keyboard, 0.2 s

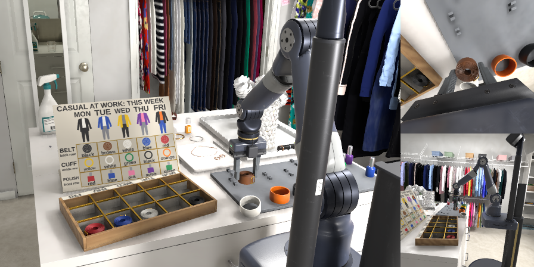R 166 590 1236, 1 100 0, 95 -1 30, 53. Base. Camera 1592, 1 34 94, 100 -3 0

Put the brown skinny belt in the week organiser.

> a43 f1 s21 e6 x10
